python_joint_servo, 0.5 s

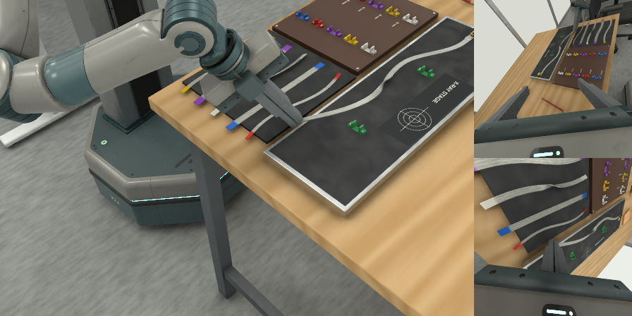R joints 48 40 -38 100 -110 80 -105, 689 -196 828, 32 47 -82, 45 68 57, 1. L joints 28 51 6 111 91 -85 135, 605 361 983, 51 -64 -57, -86 -41 -30, 128. Torso joints 612. Camera 1043 -678 1394, -48 46 -75, 74 67 -6
right.servo_j([0.842, 0.691, -0.665, 1.752, -1.926, 1.404, -1.837])
right.gripper.move(0.001)
left.servo_j([0.485, 0.898, 0.104, 1.938, 1.581, -1.479, 2.352])
left.gripper.move(0.128)
torso.move(0.612)

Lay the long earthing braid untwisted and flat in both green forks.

right.servo_j([0.891, 0.689, -0.642, 1.760, -1.883, 1.456, -1.727])
right.gripper.move(0.000)
